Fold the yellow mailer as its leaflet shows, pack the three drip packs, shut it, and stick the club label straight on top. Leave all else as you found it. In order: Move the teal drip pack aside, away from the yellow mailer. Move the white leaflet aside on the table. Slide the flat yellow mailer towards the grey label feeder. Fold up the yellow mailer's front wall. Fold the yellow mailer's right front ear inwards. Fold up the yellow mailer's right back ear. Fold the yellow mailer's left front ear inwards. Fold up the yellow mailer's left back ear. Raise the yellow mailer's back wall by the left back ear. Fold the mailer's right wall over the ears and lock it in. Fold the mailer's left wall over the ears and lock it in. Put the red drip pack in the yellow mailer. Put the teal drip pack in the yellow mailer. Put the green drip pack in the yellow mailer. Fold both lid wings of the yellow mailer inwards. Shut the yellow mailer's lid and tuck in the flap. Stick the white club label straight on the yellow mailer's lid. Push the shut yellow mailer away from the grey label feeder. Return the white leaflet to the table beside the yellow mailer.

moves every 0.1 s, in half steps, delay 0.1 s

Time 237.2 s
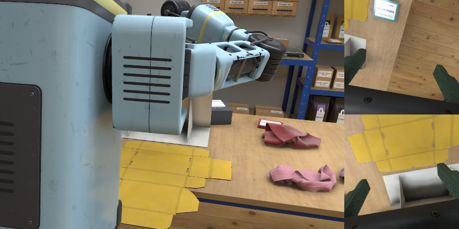C522 R507566484500600500401500514110e560532432 L395544510500600501401500514110e340522466

B508514491
B507512492
B505509494
B504507496
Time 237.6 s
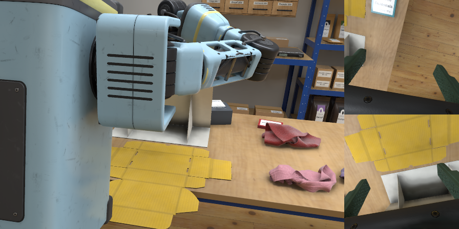C522 R505566486500600500401500516110e557532433 L393544514500600501401500516110e337522472

B502504497
hold
hold
hold
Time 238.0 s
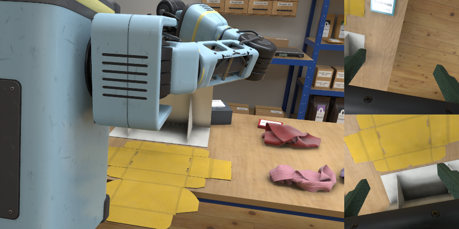C522 R504566487500600500401500516110e556532433 L393544515500600501401500516110e337522473

hold
hold
R491500501475518523460e499478504 L509548488503528497500e476502489
R485496505451538548460e492478510 L518596473504558495500e460514481
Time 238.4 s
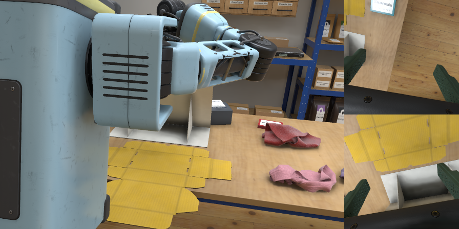C522 R504566486494600493402496521103e556530433 L394548514501600502403500524110e335522472

R483490511442546560460e487506512 L521618467503568492500e462538482
R481488512446542561461 L522616468503568491500e471552485
R482488515450542561500 L522616468505568493500e479556488
R485486518455542558500 L522612468505568493500
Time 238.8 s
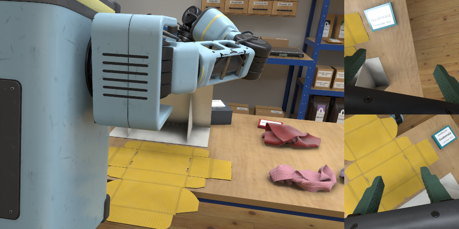C522 R500564489446577465424473559050e553535435 L399573507507600503428503569110e328532469

R486484520461542554500 L522610468505568493500
R487484523466544552500 L522612468505568491500
R490486526468548548500 L522612468505568491500
R492488527469550544500 L521614465505568493500
